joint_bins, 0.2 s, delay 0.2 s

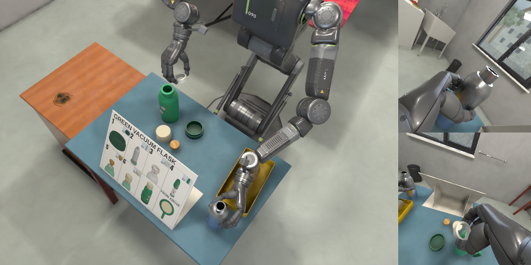R joints 110 47 -107 127 57 -65 107, 452 -101 1028, 6 34 -94, 98 -18 0, 40, tips 15 18 124, 20 73 125, 4 73 126, -12 67 122, -28 69 109. L joints 45 26 -53 53 138 32 1, 732 292 850, 88 -40 -26, -41 -91 0, 59, tips 16 -10 124, 21 -83 126, 4 -85 125, -13 -84 122, -28 -81 109. Torso joints 308. Base. Camera 1032 419 1926, -42 -30 -86, -62 79 2

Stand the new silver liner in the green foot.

128 128 128 128 128 128 128 66 128 128 128 128 128 128 128 128 128 128 128 128 128 128 128 129 134 128 142 144 134 113 118 128 128 128 128 128 128 128 128 128 128 128 128 128 128 128 128 128 128 128
